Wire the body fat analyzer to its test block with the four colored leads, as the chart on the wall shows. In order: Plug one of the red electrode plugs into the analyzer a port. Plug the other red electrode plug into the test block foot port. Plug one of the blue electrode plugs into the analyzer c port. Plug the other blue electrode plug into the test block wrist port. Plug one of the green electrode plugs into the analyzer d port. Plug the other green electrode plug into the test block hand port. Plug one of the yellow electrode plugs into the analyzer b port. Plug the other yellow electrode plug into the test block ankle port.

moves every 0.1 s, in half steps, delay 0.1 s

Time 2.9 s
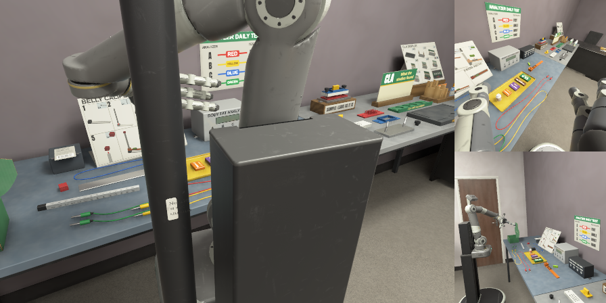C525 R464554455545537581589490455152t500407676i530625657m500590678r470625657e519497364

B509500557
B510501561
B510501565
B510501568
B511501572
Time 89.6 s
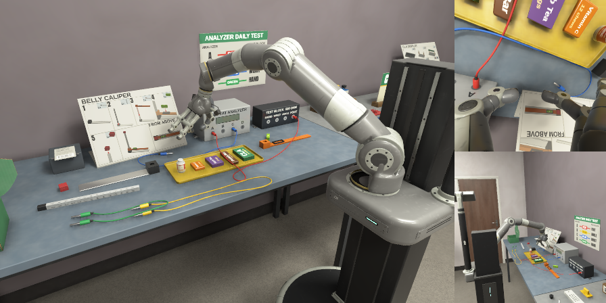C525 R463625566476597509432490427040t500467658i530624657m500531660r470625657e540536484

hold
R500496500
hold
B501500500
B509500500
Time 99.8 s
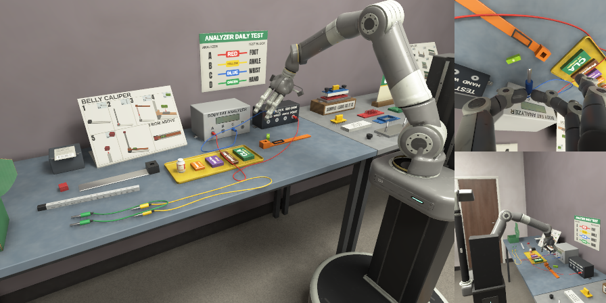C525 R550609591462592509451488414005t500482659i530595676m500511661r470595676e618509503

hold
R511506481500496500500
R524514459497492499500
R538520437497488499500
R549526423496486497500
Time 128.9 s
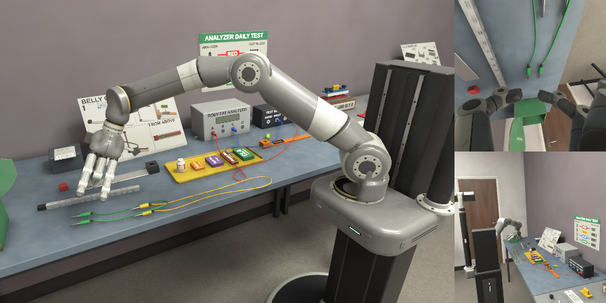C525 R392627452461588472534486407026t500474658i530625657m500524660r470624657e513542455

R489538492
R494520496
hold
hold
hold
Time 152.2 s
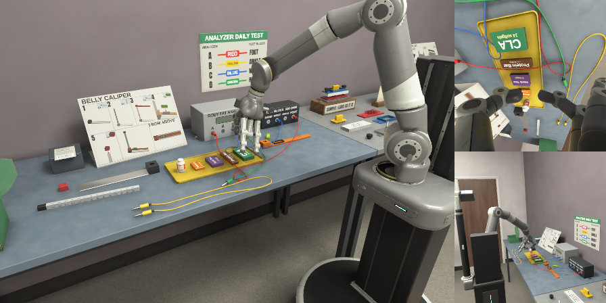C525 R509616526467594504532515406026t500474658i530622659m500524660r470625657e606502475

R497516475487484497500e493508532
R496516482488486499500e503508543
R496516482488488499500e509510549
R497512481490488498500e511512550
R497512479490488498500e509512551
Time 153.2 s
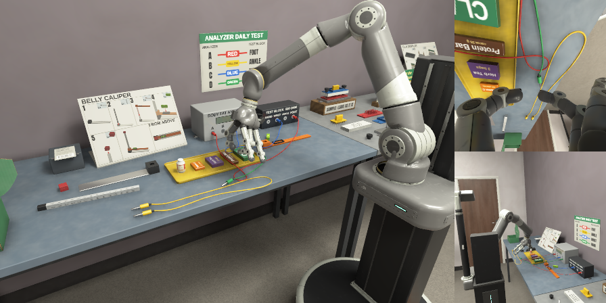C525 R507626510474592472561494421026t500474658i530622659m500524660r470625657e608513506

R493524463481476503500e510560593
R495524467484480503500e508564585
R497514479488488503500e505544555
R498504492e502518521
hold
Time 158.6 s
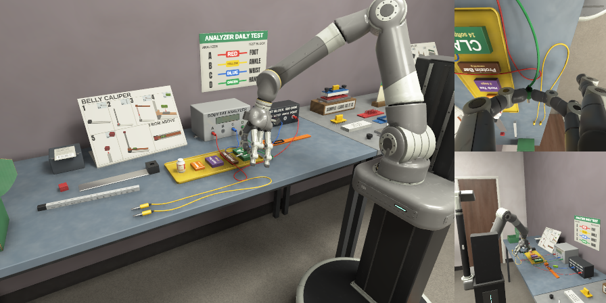C525 R522622514470595494534505406005t500482659i530597675m500511661r470595676e622503492

R568460552521546503500
R570464552518546505500
R579474561513548505500
R588488570507552505500
R593500577500552504500e516498474
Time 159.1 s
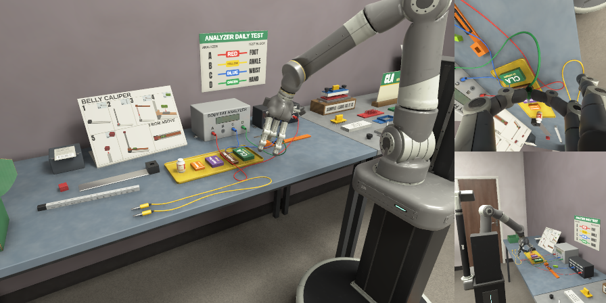C525 R541614529469593521493519402005t500482659i530597676m500511661r470595676e628497466

R595506580495550504500e517498503
R608512589493558504500i500498500r500499501e515498513
R623514600494566505500t500516490m500477484
R615514597495560507500i500498501m500476483
R594514587497552508500
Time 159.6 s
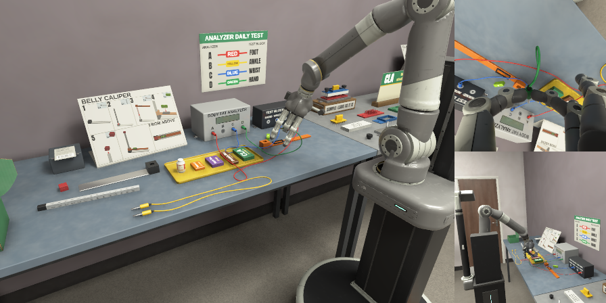C525 R569616554477592530442512419005t500482659i530595676m500511661r470594677e631496466

R574520593496546511500t500517489
R554526605497540517500i500499500e481510570
R535532617497532521500
R518536618498526523500
R503538619499522521500e470534602
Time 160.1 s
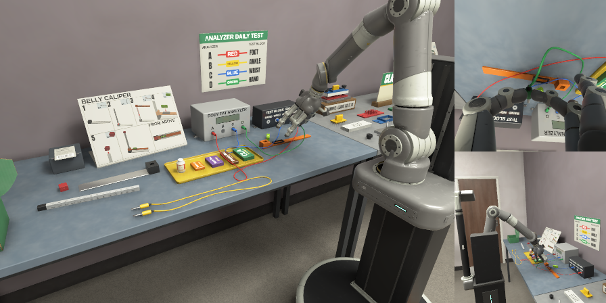C525 R582623580474590534418498443005t500483659i530594676m500511661r470594677e627499480

R482536618500518518500e464542600
R456534611502510513500e463548596
R439532603501504506500e459552589
R434534593e455556580
R439538584
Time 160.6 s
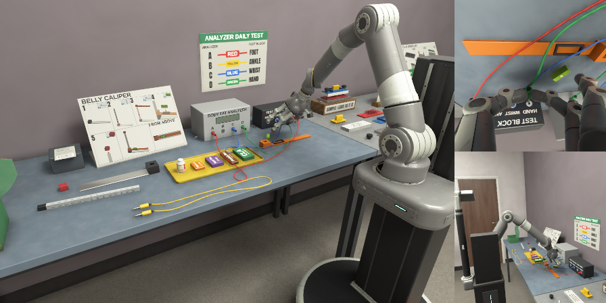C525 R573632610468588535413488453005t500482659i530594676m500511661r470594677e617511507

R452536566
R467530547
R481516525
R491506509
hold
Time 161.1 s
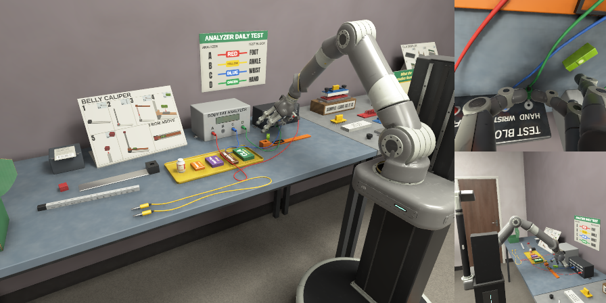C525 R564640624468588536413488453005t500482659i530594676m500511661r470594677e609523521

Rt500513492i500499501m500480488r500499500
Rt500510494i500497501m500486492r500497501
Rt500509495i500498501r500498500
Ri500500499r500501500
Ri500502499r500502499
hold
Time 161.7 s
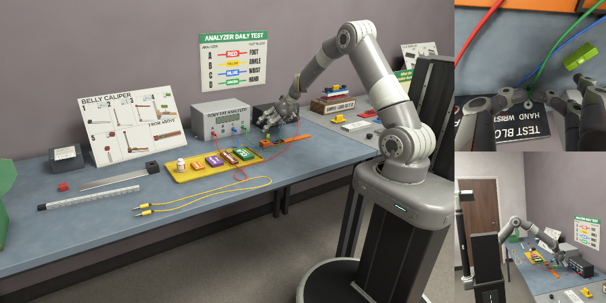C525 R563640624468588536413488452005t500482659i530592677m500511661r470592677e609523521

hold
hold
R497498504
R495498507
R495498509497500499500
R495500509
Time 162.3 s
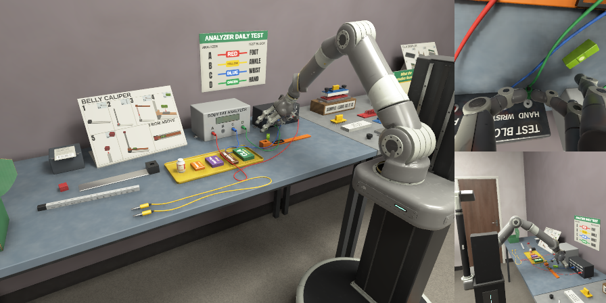C525 R563639625468588535413488453005t500482660i530594676m500511661r470594676e608524522

R495500509
R495500509
R496498511
R496498511
R495500509
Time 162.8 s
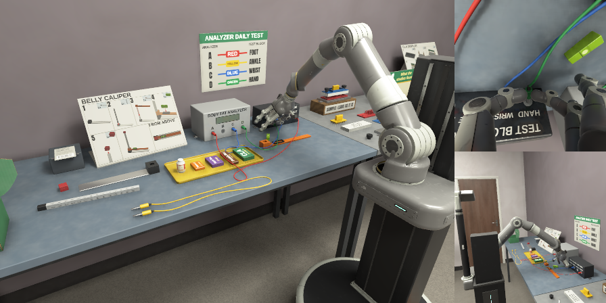C525 R561639628468588535413488453005t500482660i530594676m500511661r470594676e607525523

R495500507
R495500509
R495500509
R494498510500498500500t500510494r500501500
R492498511t500511493i500501500m500484490
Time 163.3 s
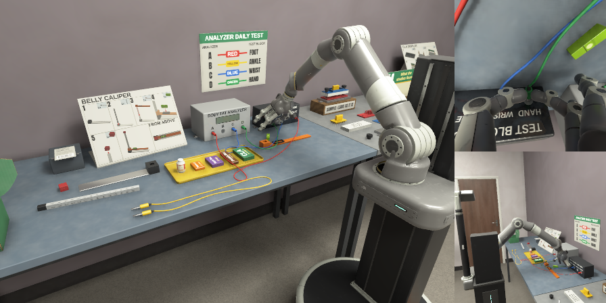C525 R560640630468588535413487453005t500482659i530594676m500511661r470594676e606527524

R493498512t500513493m500482489
R494500510t500514491m500479487
Rt500516490m500477485
R495498504t500517489m500475483
Ri500499500
hold
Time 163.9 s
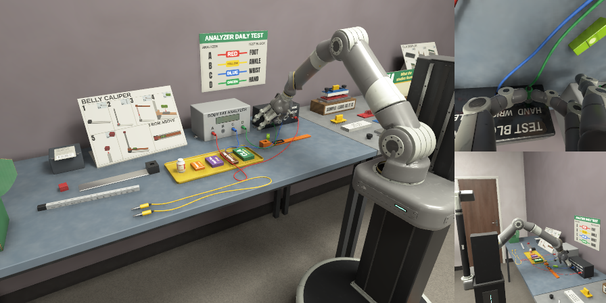C525 R559639631468588535413487452005t500482659i530594676m500511661r470595676e605529525

Rt500512493m500483490
R498498501t500503499i500501500m500495498
R499498498t500499500m500501500
R500500500t500497500m500503500
R504502498t500496500m500504500
R507504492505498502500t500495500i500508496m500507500r500509496
R506506486508498503500t500499499i500517491m500505499r500517491
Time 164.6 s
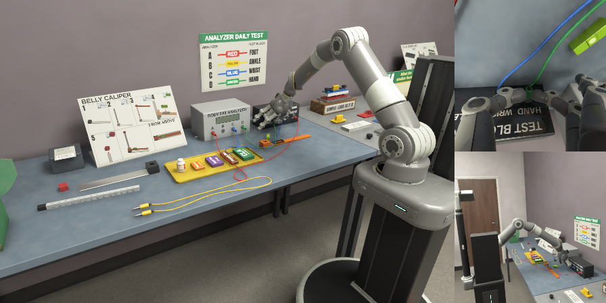C525 R560639631468588535413488452010t500480660i530595676m500513661r470595676e606528525

R505510484505498502500i500519489r500518489
R503514487504500503500t500501498i500516489r500514490
Ri500511491r500513490
R501502497500500500500t500501499i500509492r500511492
Ri500507495
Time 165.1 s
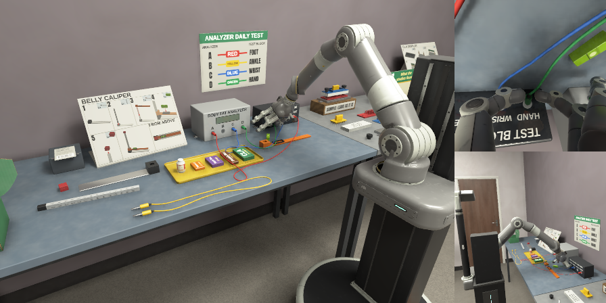C525 R561642628466586539414488450015t500479658i530618663m500518660r470617663e609526525

hold
Rr500501499
Ri500501499
Rr500503497
hold
Rt500505501m500495500r500502498
R499502503
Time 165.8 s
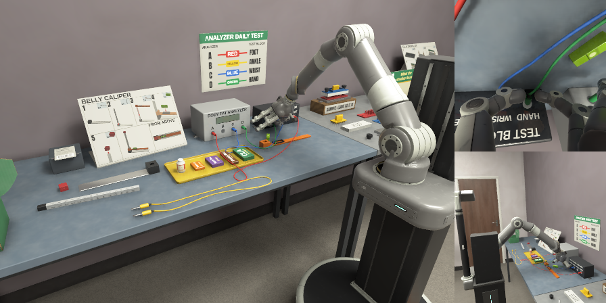C525 R561642628466586538414489450015t500480657i530624657m500518660r470622659e609526524

R498502505m500495500
Rt500504500m500495500
R498500501t500499500m500495500
Rm500494500
Rm500494499
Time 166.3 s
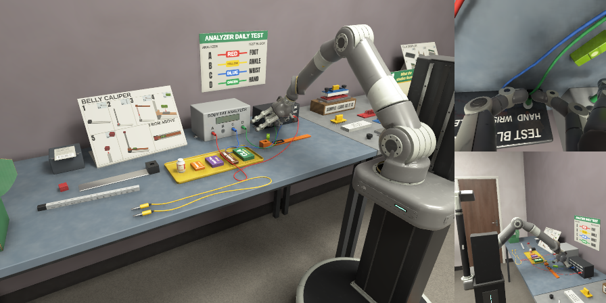C525 R561642629466586538414488450005t500484659i530624657m500511661r470622660e609526525

Rt500502499m500497498
Rt500511495i500496504m500486491r500500499
Rt500517490i500494505m500477483r500497503
Rt500520487i500493506m500471478r500494505
Rt500520487i500492506r500493505
Ri500492506r500492506
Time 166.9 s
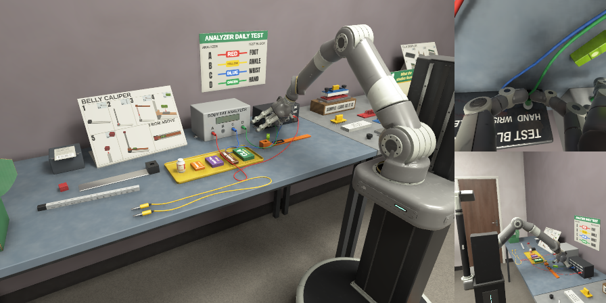C525 R561642629466586538414488450001t500485658i530618662m500509660r470617664e609526525

Ri500509492r500509493
Rr500511491
Rr500508493
Rr500506494
Rr500506494
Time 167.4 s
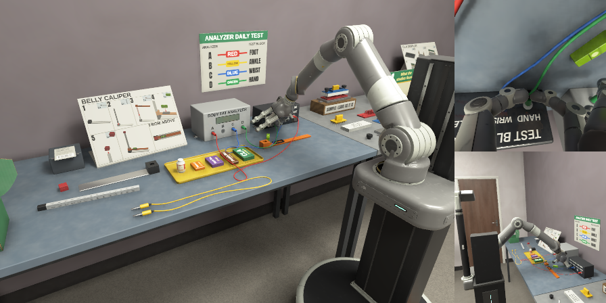C525 R561642629466586538414488450000t500485658i530625656m500509660r470620661e609526525

Rr500506494
Rr500506494
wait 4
R495498504
R493498508
R490496512
R489494514
R488494517
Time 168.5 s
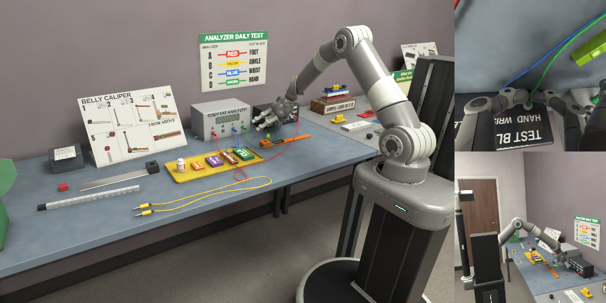C525 R560643629467586538414488451000t500485657i530626655m500509660r470620661e608527525

R487496520
R489496519
R490496516
hold
hold
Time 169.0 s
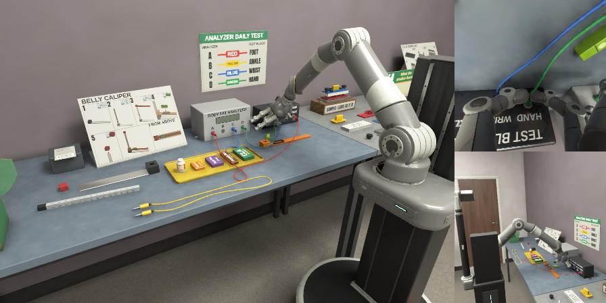C525 R559643631467586538414488451000t500485657i530626655m500509660r470620661e607529527

R495496507
R498498501
R501500497
R502500495
hold
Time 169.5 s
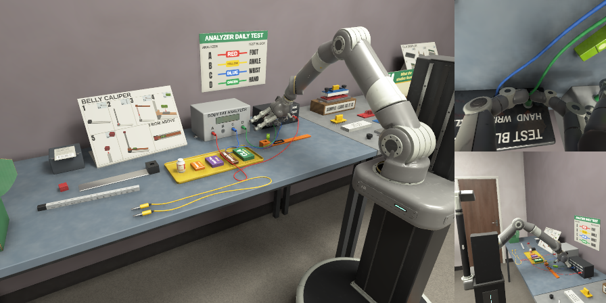C525 R559643631467586539414489451000t500485657i530626655m500509660r470620661e607528526

hold
R501500497t500493501i500499501m500511500r500505496
R500500500t500486502m500519500
Rt500484502m500521500
Rt500485501m500513500r500501499
Rt500488501m500501500
Rm500496501
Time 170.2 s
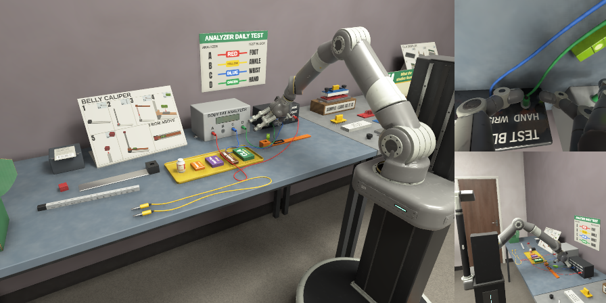C525 R558643630466586538414488450031t500474658i530625656m500528659r470625657e607528526

R513496503t500493501
R518490500m500498500
R521476492
R518462482t500495502
R501452462502496499500
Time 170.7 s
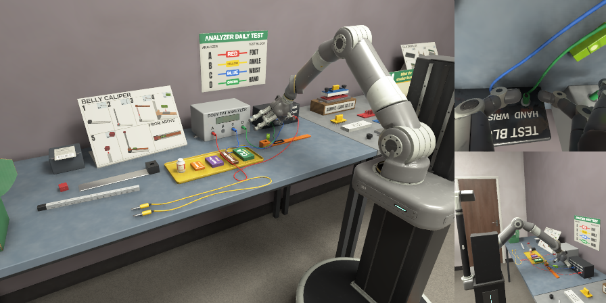C525 R559640630466586539414489450030t500471657i530625656m500524660r470624657e608526524

R476448438502490495500t500502500
R451456417503484492500t500505499
R435466405504480489500t500506499
R432470402504478489500
R431470400504478489500t500503500
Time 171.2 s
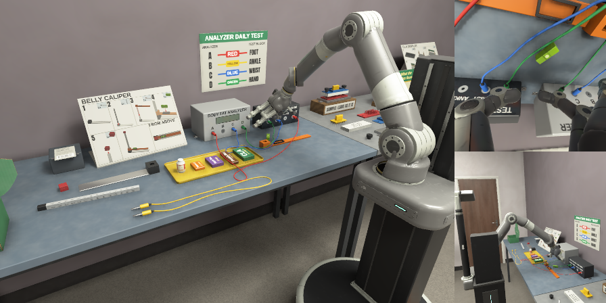C525 R552628612466586537420494441029t500471658i530625656m500524660r470624657e608515510

R432472402504478489500
R431472400504476489500
R432472402504476489500
R431472405502478490500e484484441
R429476406501478493500
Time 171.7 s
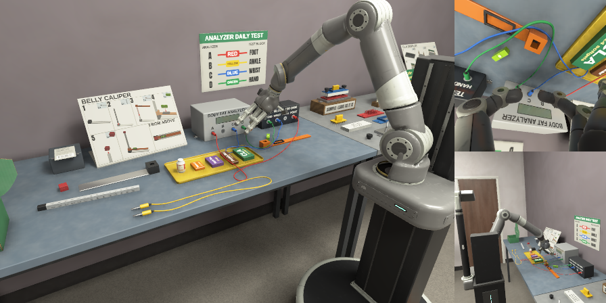C525 R533620584467588534435505424026t500474658i530625656m500524660r470624657e604507492

R425478406502478495500
R425482410500476496500
R420484410499476498500
R418486411500476500500
R420484410502474499500
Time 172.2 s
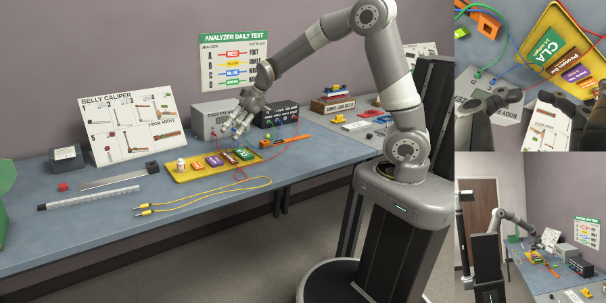C525 R510614555463589527455509411026t500474658i530625656m500524660r470624657e601505480

R421484412502476499500
R418486411501476502500
R420486410501476502500
R420484410503474501500
R420486410501474502500
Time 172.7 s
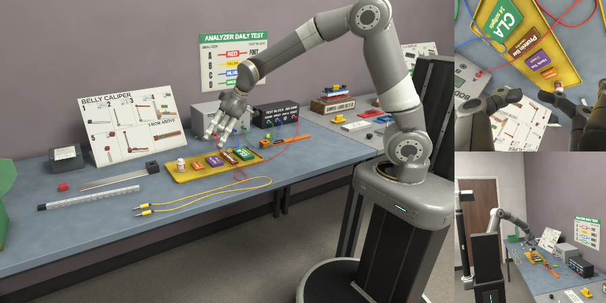C525 R488610530458589520477511403026t500474658i530625656m500524660r470624657e596506475

R420492410501476502500
R423504411498474501500
R426516407493474499500
R427530411487472497500
R430538412487472495500
